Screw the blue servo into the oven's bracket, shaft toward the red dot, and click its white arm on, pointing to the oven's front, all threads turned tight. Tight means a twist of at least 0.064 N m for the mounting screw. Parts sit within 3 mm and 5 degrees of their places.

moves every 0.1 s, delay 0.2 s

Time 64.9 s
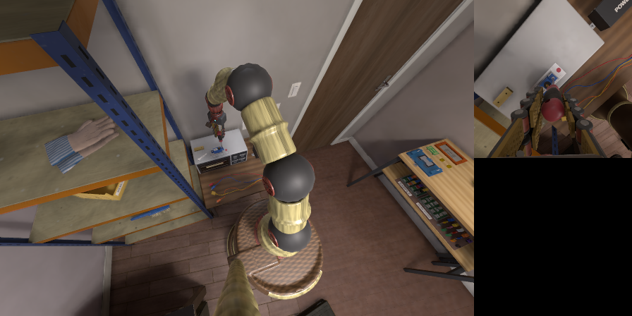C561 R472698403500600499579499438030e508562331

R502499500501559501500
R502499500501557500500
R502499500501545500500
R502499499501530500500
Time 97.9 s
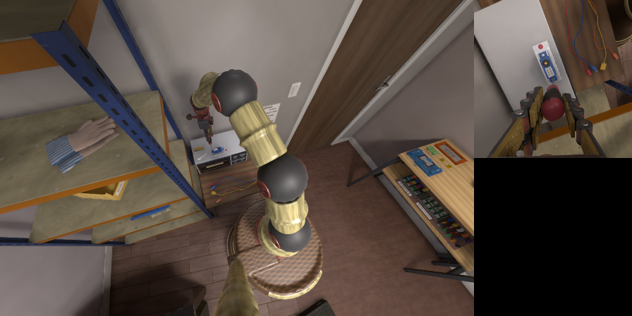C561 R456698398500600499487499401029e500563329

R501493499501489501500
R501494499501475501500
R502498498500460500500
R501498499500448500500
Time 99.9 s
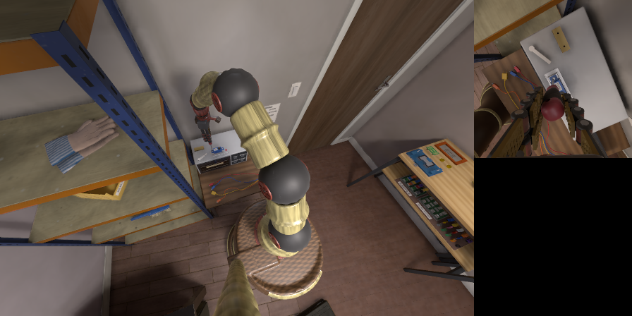C561 R456696397500600500490500599029e501562327

R502498499500441501500
R502498499500443500500
R501498500500455500500
R501498500500470500500
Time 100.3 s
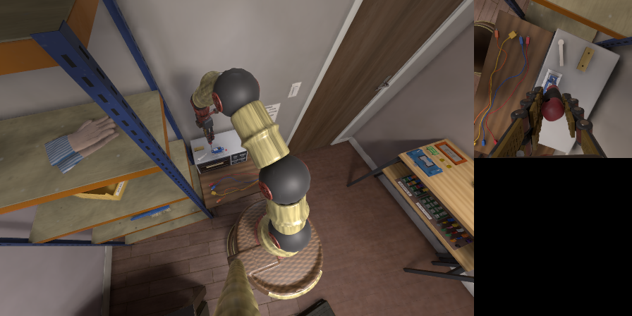C561 R456696397499600500418500557029e501562327

R501498499500485501500
hold
R502498499501499500500
hold
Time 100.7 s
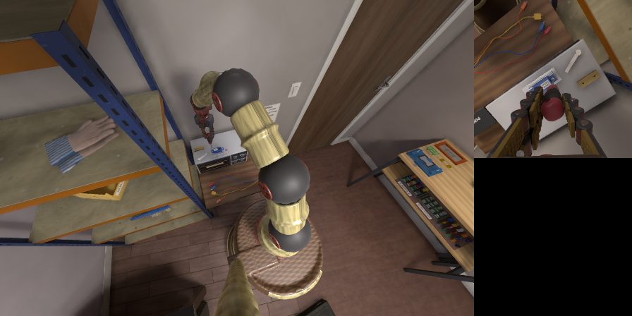C561 R456696397499600500403499522029e501562327

R501498499500500500500
hold
R502499500
R503500501
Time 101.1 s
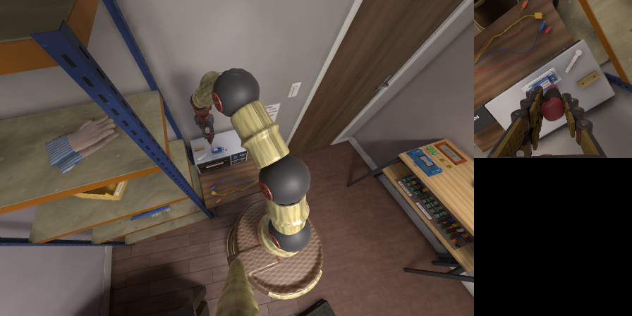C561 R456696397499600500402499522029e501562327

R503502501
R502504500500503500500
R502503499500513500500
R502500499500525499500
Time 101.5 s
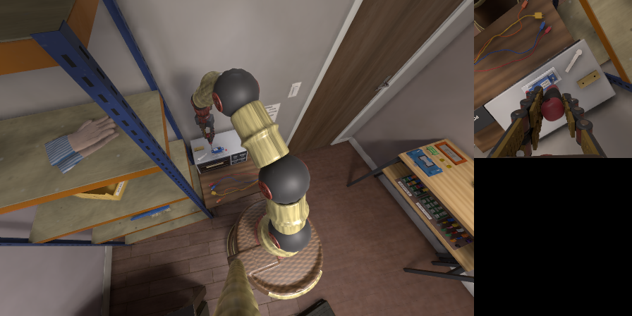C561 R456698398499600500403499522029e501563328

R502500499500540499500
R501500498500552499500
R501500498501558499500
R501500498501559499500
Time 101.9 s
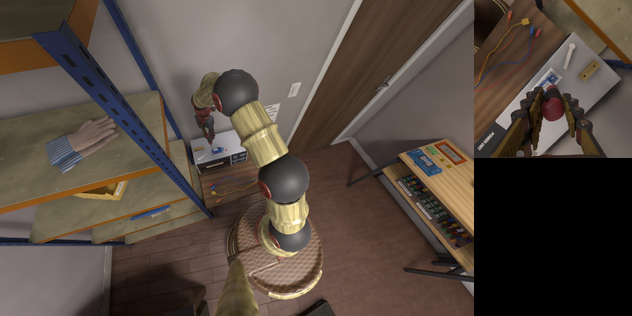C561 R456698398499600499422500562029e501563328

R502500499500560500500
R502500500500560500500
R501500500500560500500
R501500499501560500500
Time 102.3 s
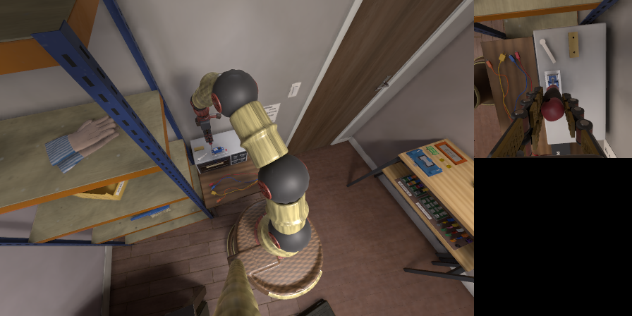C561 R456698398500600500496500600029e500563328

R501500499501560500500
R501500499501559500500
R501500500501559500500
R501500500501560500500
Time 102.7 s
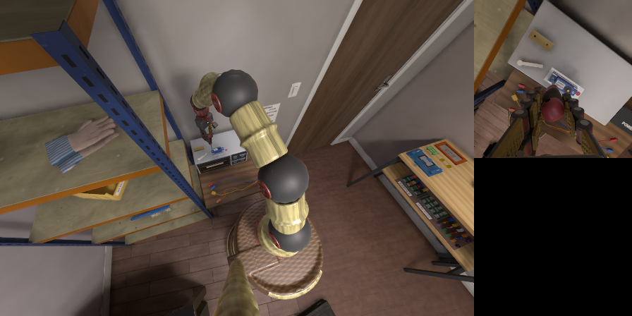C561 R456698398500600500573500568029e500563328

R502500500501560500500
R502500500501560500500
R502500500501560500500
R502500499501560500500
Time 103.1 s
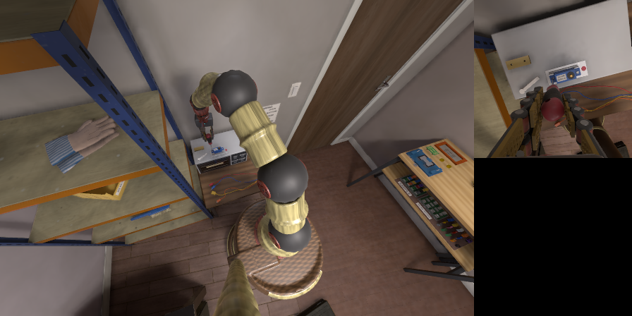C561 R456698398501600499599499489029e500564329

R502500499501559500500
R502500499501559500500
R502500499501560499500
R502500499501558499500
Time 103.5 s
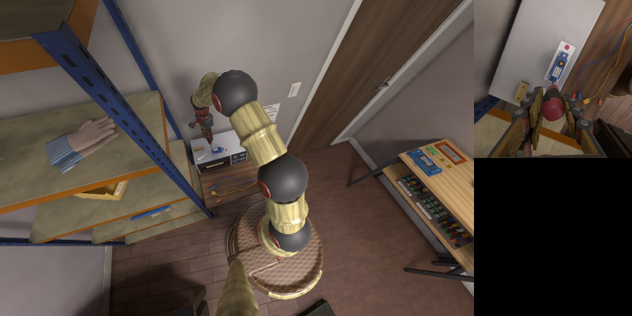C561 R456698398500600499556499417029e500564329

R502500499501545499500
R502500499501531500500
R502500499501516500500
hold
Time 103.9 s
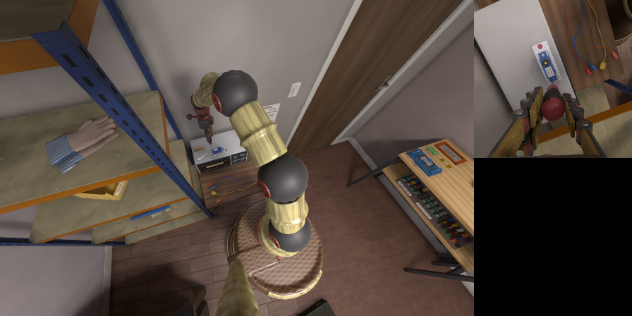C561 R456698398500600498487498401029e500564329

R502500499501501500500
hold
hold
R502496499
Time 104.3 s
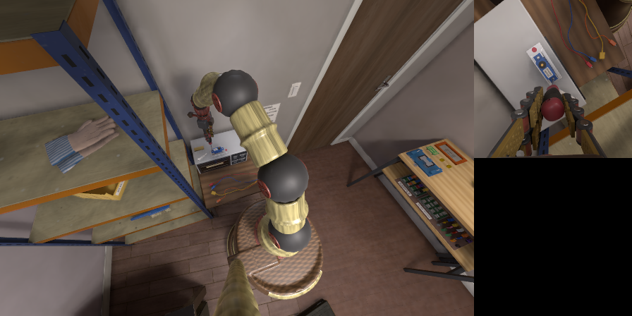C561 R456698398500600499478499403029e500564329

R502493499501498500500
R502492500501488500500
R501495499500475500500
R501497498500460500500
R501498499500448500500
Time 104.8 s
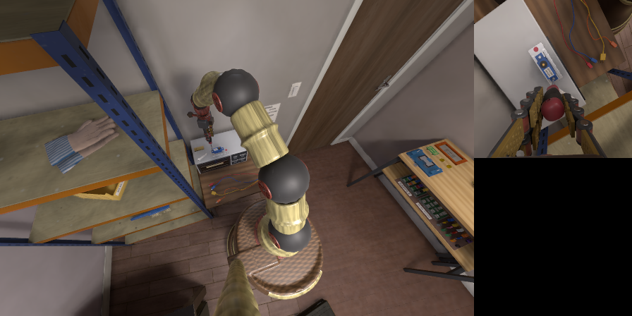C561 R456696398500600500489500401029e501563327

R501498499500442501500
R501498499499441501500
R501498499499441500500
R501498499500441500500
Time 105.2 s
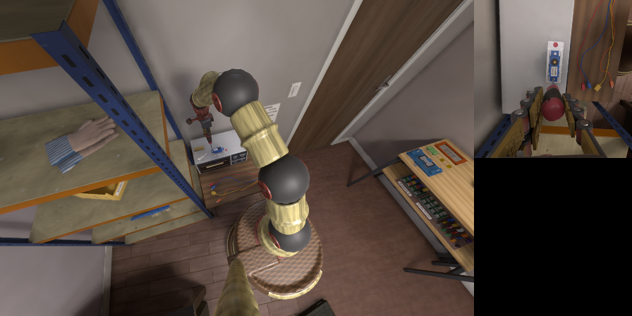C561 R456697398500600500561500420029e501563327

R501498498500441501500
R501498498500441501500
R501498498500441501500
R501498499500441500500
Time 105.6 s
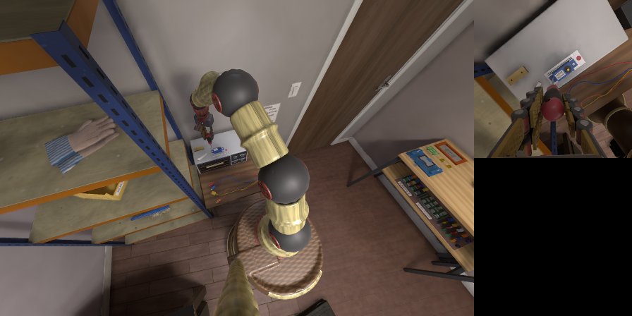C561 R456696398500600500600500494029e501562327

R502498499500441500500
R502499499500441500500
R502499498500441501500
R502498498500441501500
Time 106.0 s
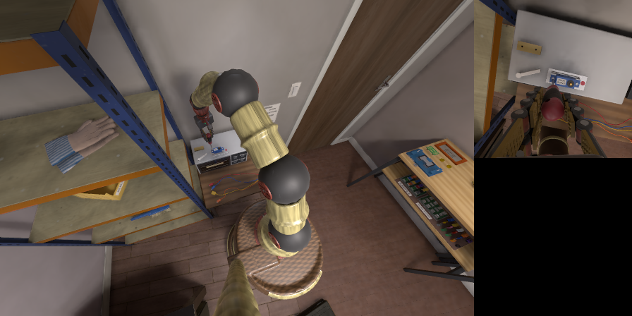C561 R456696398500600500569500572029e501562327

R502497499500441500500
R502498499500441500500
R502498499500441500500
R502499499500441501500
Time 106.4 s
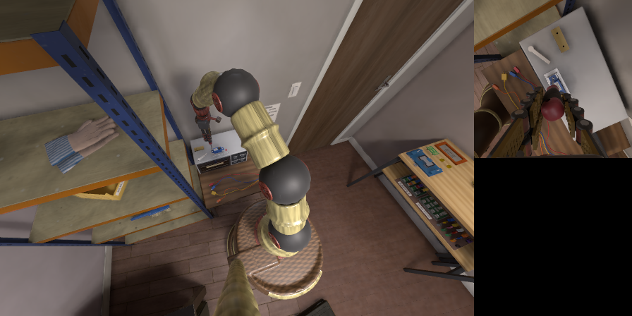C561 R456696397500600500490500600029e501562327

R502498499500441501500
R502498499500443500500
R502498499500455500500
R501498499500470500500
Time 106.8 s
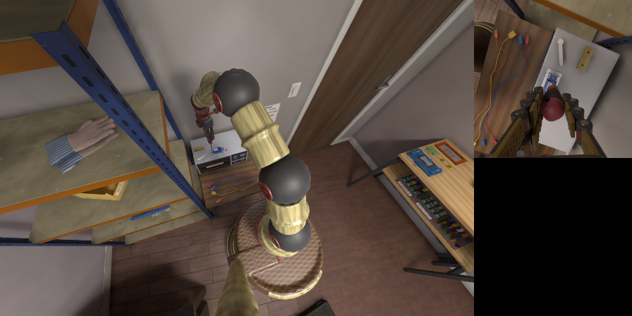C561 R456696397499600500418500557029e501562327

R501498499500485501500
hold
R502498499500499500500
hold
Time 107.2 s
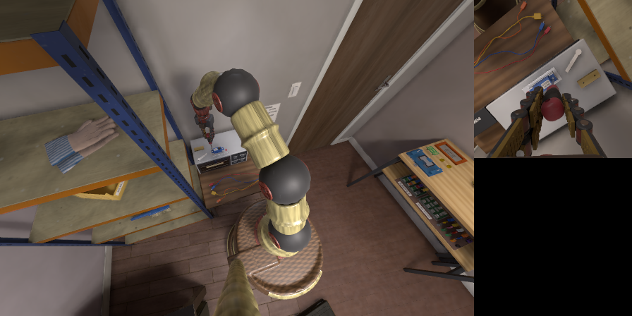C561 R456696397499600500403499523029e501562327

hold
R501499499
R501501499
R502503499
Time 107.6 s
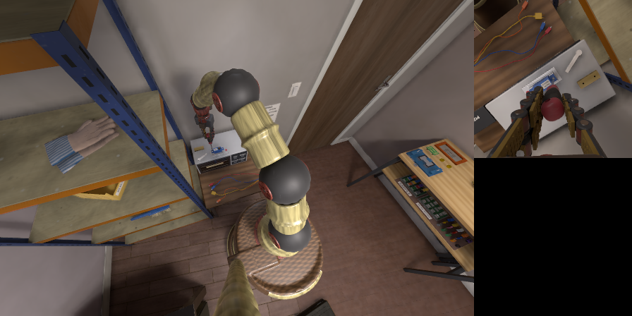C561 R456697397500600500403500522029e501562327

R502505499500502500500
R502503499500512500500
R502501499500525500500
R502501499500540500500
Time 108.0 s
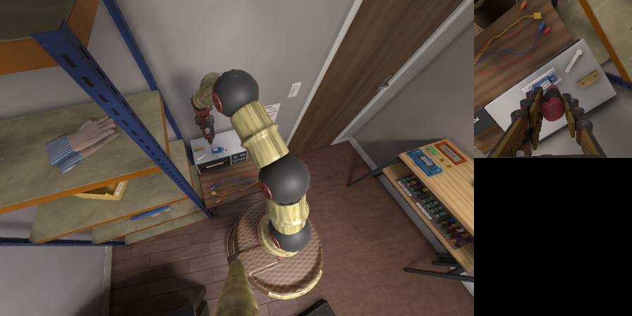C561 R456698398499600500404500529029e501563328

R501501499500552499500
R501501499500558499500
R501501498500560499500
R502501498500560500500
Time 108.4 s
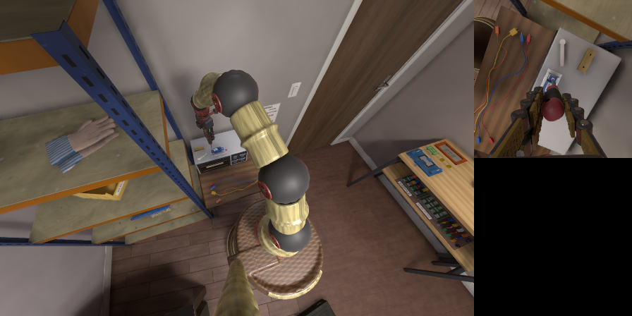C561 R456698398500600500444500583029e500563328

R502501498500560500500
R502501499500560500500
R501501499500560500500
R501501499500560500500
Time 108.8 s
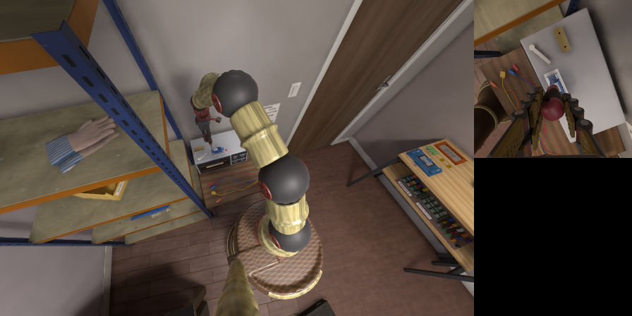C561 R455698398500600500538500593029e500563328

R501501499500560500500
R502501499500560500500
R502501499500559500500
R502501499500559500500
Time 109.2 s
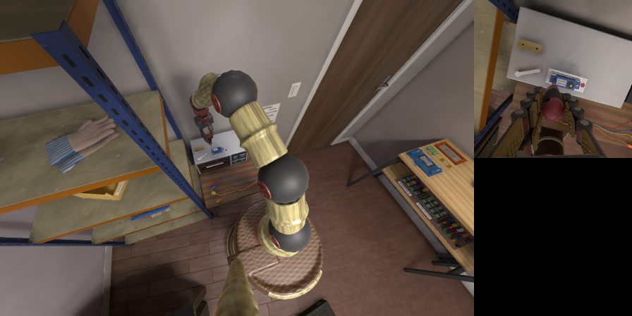C561 R455698398501600500591499541029e500564328

R502501499501560500500
R502501499501560500500
R502501499501560500500
R502501499501560500500
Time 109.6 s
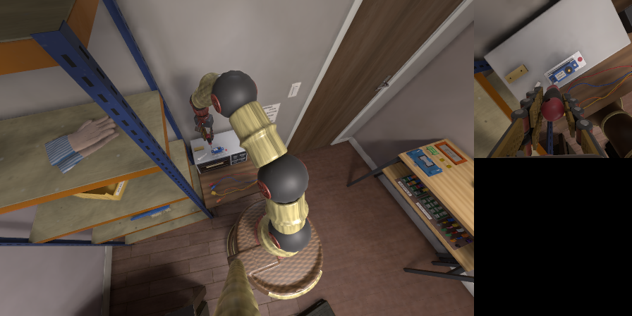C561 R455698398501600500591499458029e500564328

R502501499501560500500
R503501499501560500500
R503501499501557500500
R502501498501545500500
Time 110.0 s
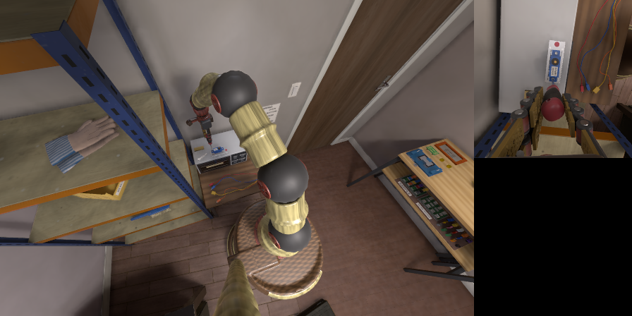C561 R455698398501600499526499404029e500564329

R502501498501531500500
R502497499501516500500
R502494499500504500500
R501493499500490500500
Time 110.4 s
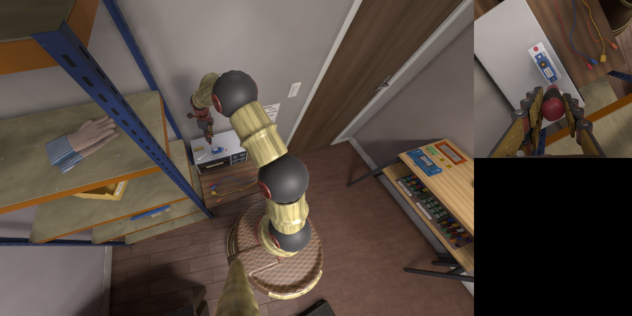C561 R456698398500600499479499402029e500564328

R501495499500476500500
R501497498500459500500
R501498499500448501500
R501498499500443501500
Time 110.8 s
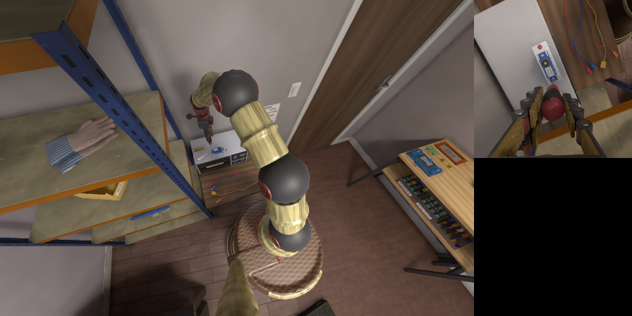C561 R456697398501600499512499401029e500563327

R502498499500441500500
R501498499500441500500
R501498498499441500500
R501498498499441500500
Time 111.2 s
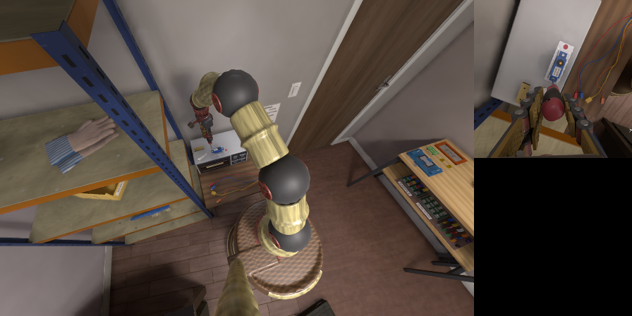C561 R456697398500600500583500444029e500563327

R501498499500441501500
R502498499500441501500
R502498498500441500500
R502498498500441500500
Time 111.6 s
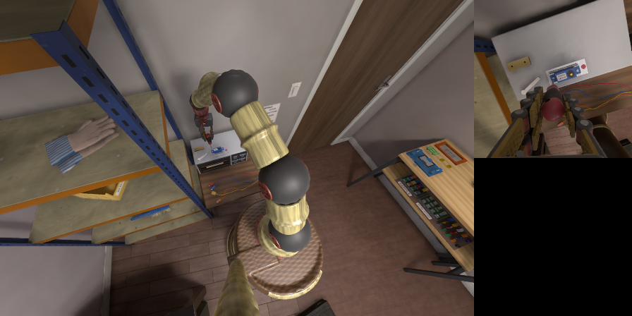C561 R456697397500600500593500536029e501563327

R501499499500441500500
R502499499499441500500
R502498499499441500500
R502498499500441501500
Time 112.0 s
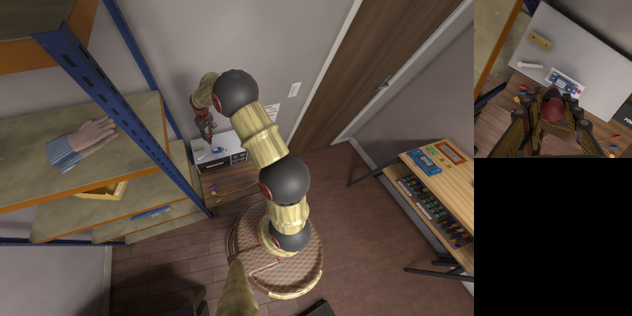C561 R456697397501600500543500590029e500563327

R502498499500441501500
R502498498500441501500
R502498499500441500500
R502498499500441500500
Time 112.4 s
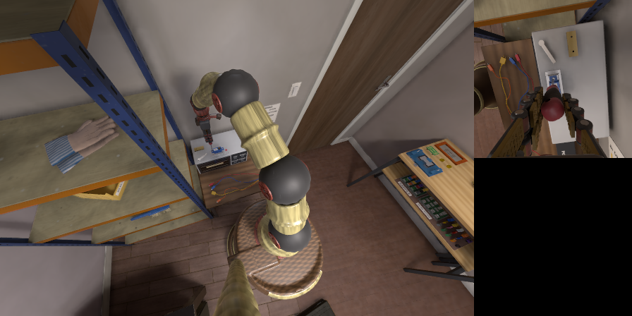C561 R456697397500600500450500586029e501562327

R501498499500443501500
R501498499500455501500
R502498499500470500500
R502498499500485500500
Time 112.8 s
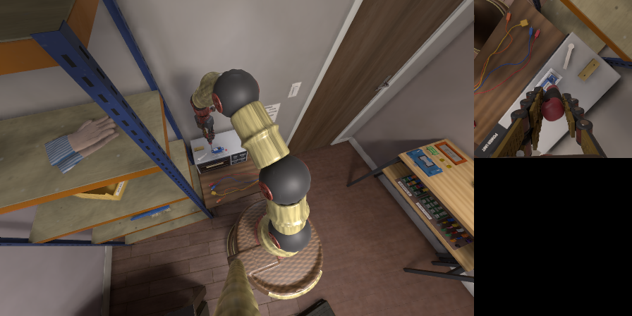C561 R456697397500600500407500536029e501562327

R502498499500494500500
hold
hold
R501499500
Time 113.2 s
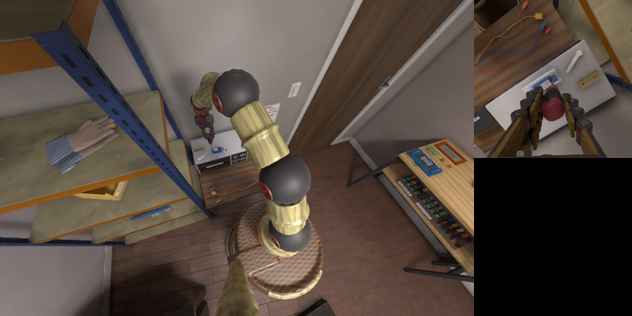C561 R456697397500600500402500522029e501562327

R501500501
R501502500
R501504499500502501500
R502503499500511500500
R502501499500523500500
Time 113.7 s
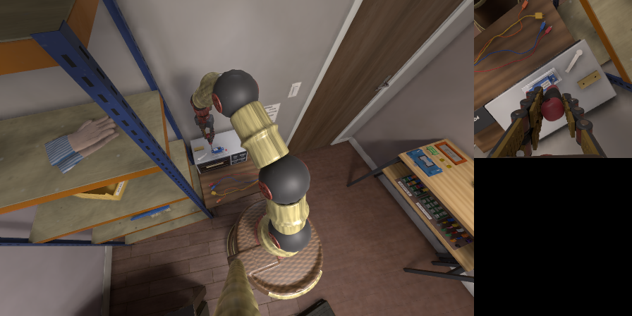C561 R456698397500600500403500522029e501563327

R501501499500538500500
R501501499500549500500
R501501499500554500500
R501501498500555500500
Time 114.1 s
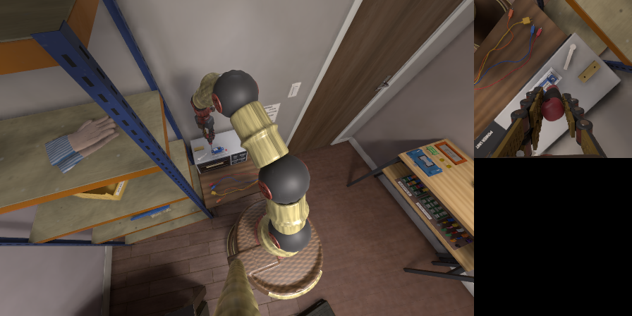C561 R456698398500600500420500559029e500563328

R501501498501555500500
R501501498500555500500
R502501499500555500500
R502501499500555501500
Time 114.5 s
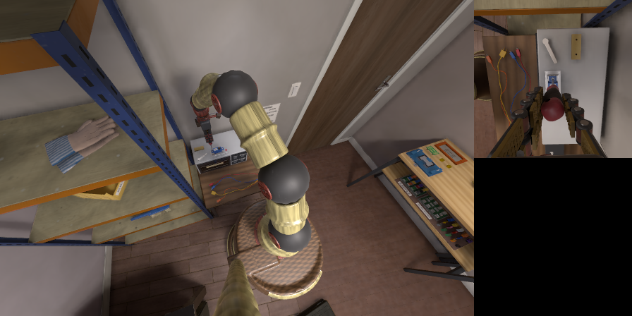C561 R455698398500600501486499599029e500563328

R502501499500556501500
R501501499500554500500
R501501499500542500500
R501501499500528500500
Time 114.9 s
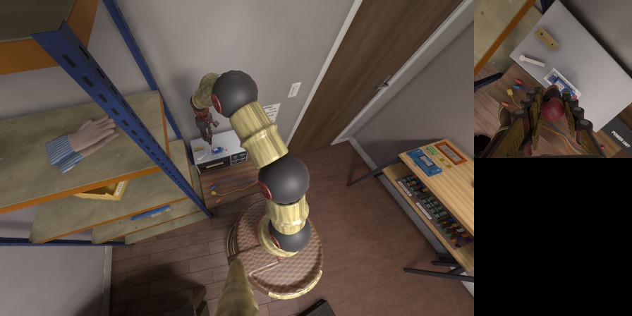C561 R455698398500600500561500579029e500564328

R502501498500515501500
hold
hold
hold
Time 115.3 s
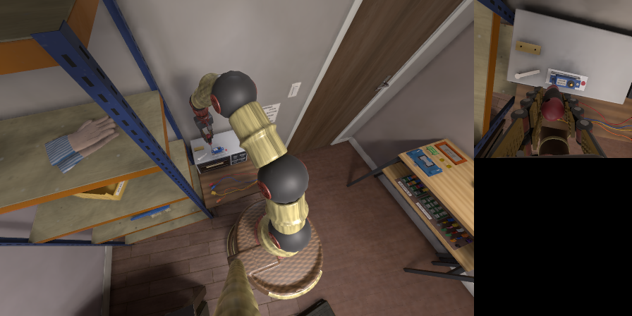C561 R455698398501600500585499553029e500564328

R501501499500511501500
R501501499500524501500
R501501499500538501500
R502501499500549501500
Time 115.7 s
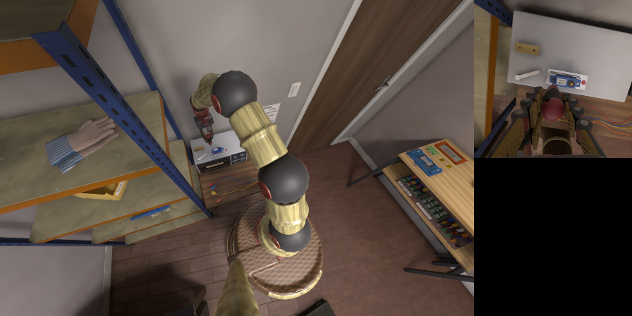C561 R455698398501600500590499544029e500564328

R502501499500554501500
R502501499501555501500
R502501499501555500500
R502501499501555500500
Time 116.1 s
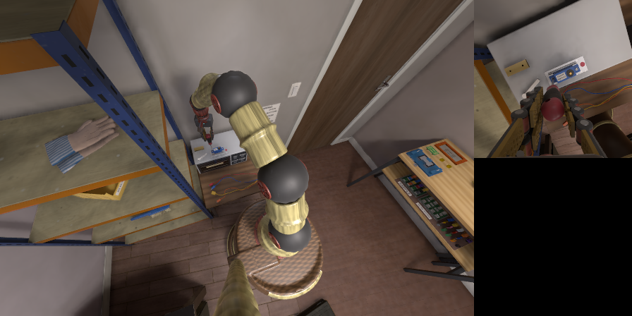C561 R455698398501600500597499476029e500564328

R502501499501555501500
R502501499501556501500
R502501499501556501500
R502501499501553500500
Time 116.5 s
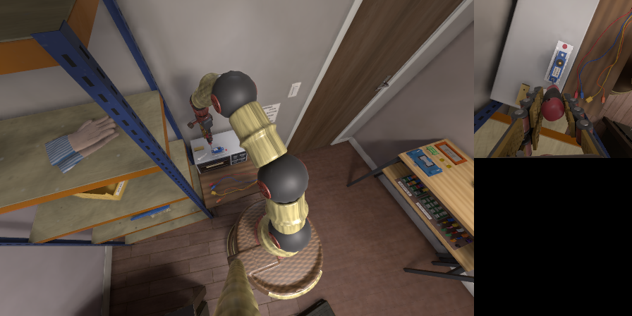C561 R455698398501600499551499414029e500564328

R502501499501542500500
R502501499501529500500
R502501499501515501500
R502501499501506501500
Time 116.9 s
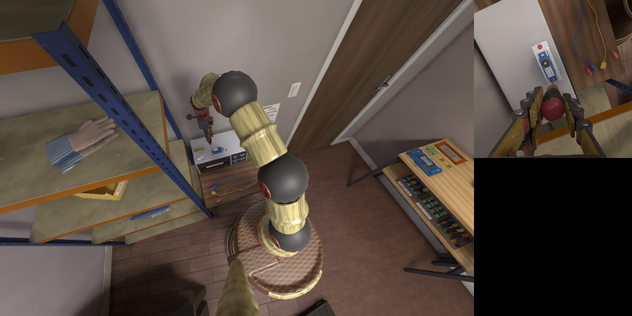C561 R456698398500600499486499401029e500564329

hold
hold
R501497499
R501494499501499500500
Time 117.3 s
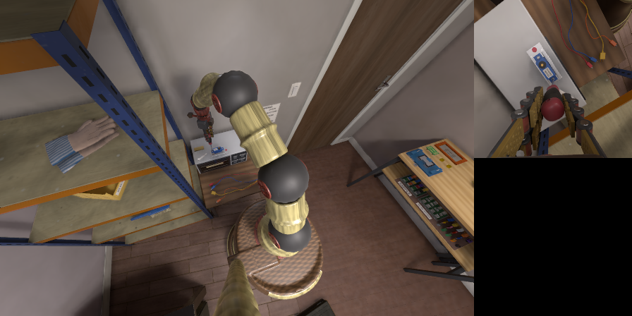C561 R456698398500600499478499402029e500564329

R501493499501489500500
R501494499501475501500
R502497498500459501500
R502498498499448500500
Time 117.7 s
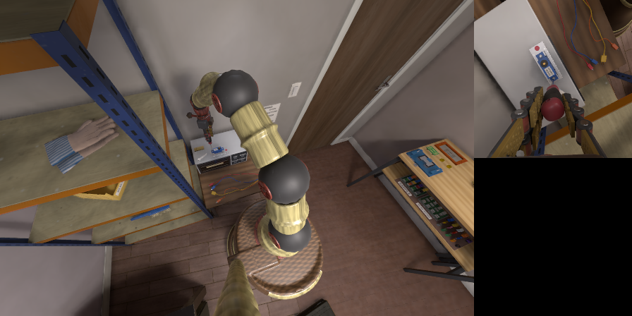C561 R456697398500600500495500400029e501563327

R501498499499443500500
R500499499500441500500
R501498499500441501500
R501498498500441500500
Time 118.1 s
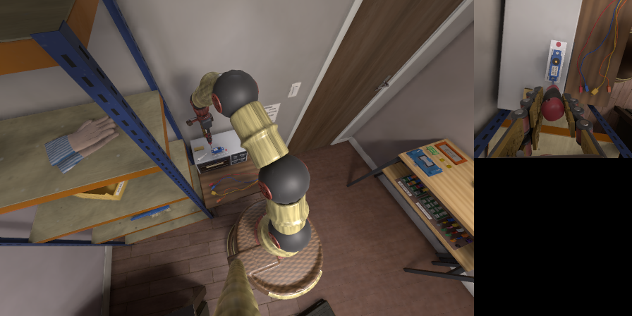C561 R455697398500600500569500427029e500563327

R502498498500441500500
R502498498500441500500
R502498499500441501500
R501498499500441500500
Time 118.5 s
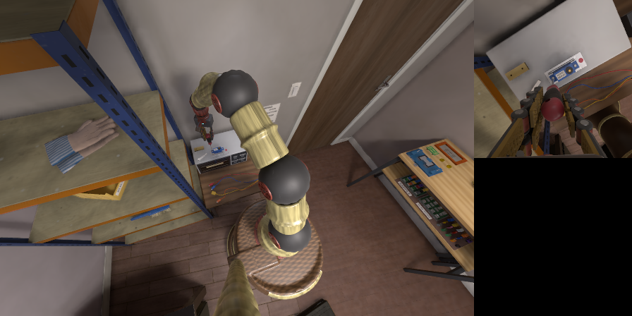C561 R455697397500600500600500505029e501563327

R501499499500441500500
R501498499500441500500
R502498499500441500500
R502498499500441500500
